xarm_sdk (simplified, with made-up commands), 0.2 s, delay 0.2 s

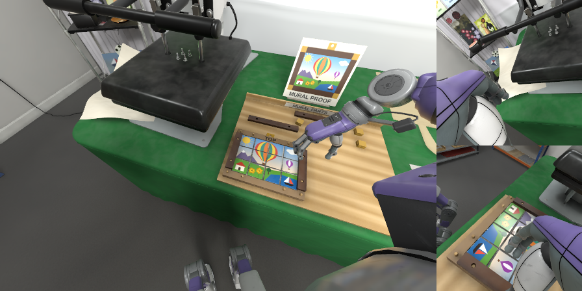R 301 -368 108, -27 -7 -96, 42 89 -18, 62, tips 15 8 124, 24 85 125, 7 86 125, -10 40 66. L 357 239 407, 0 0 -100, -100 0 0, 96, tips 15 12 123, 21 -106 124, 4 -106 125, -13 -107 122. Base. Head -16 57. Camera 158 -19 520, 52 -15 -84, -28 -96 0
right.set_servo_cartesian([301.1, -367.7, 107.8, -169.2, -12.5, 152.3])
right.set_gripper_position(551)
right.move_thumb(15.3, 8.2, 124.2)
right.move_index(24.0, 85.0, 125.5)
right.move_middle(6.8, 85.8, 125.1)
right.move_ring(-9.8, 40.5, 65.8)
left.set_servo_cartesian([357.2, 238.9, 407.5, 180.0, 0.1, -90.1])
left.set_gripper_position(850)
left.move_thumb(15.0, 12.0, 123.1)
left.move_index(21.1, -105.7, 124.2)
left.move_middle(4.0, -106.2, 125.3)
left.move_ring(-12.5, -106.9, 121.5)
base.move(0.0, 0.0, 0.0)
head.move(-16.1, 56.9)

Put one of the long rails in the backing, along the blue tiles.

right.set_servo_cartesian([332.3, -329.8, 94.4, -158.7, -9.2, 141.5])
right.move_thumb(15.3, 8.3, 124.3)
right.move_index(23.9, 84.6, 125.4)
right.move_middle(6.8, 85.9, 125.1)
right.move_ring(-9.7, 40.4, 65.9)
left.set_servo_cartesian([357.3, 239.0, 407.9, 180.0, 0.0, -90.1])
base.move(0.1, 0.1, 0.0)
